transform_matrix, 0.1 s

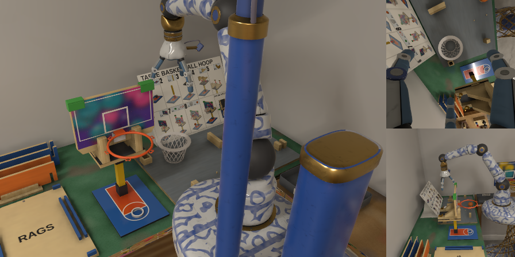R 547 -61 1136, -2 -1 -100, -66 75 1, 142, tips 0 -81 147, 70 41 147, -70 40 147. Base. Camera -461 493 1657, 72 -45 -53, -52 -85 1
matrix: -0.751 -0.660 -0.019 0.547 -0.660 0.752 -0.007 -0.061 0.019 0.007 -1.000 1.136; gripper: 0.142; thumb: 0.000 -0.081 0.147; index: 0.070 0.041 0.147; middle: -0.070 0.040 0.147
base: 0.000 0.000 0.000

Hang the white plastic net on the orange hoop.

matrix: -0.783 -0.622 -0.010 0.547 -0.622 0.783 -0.007 -0.060 0.012 0.001 -1.000 1.074; index: 0.069 0.040 0.147; middle: -0.070 0.041 0.147
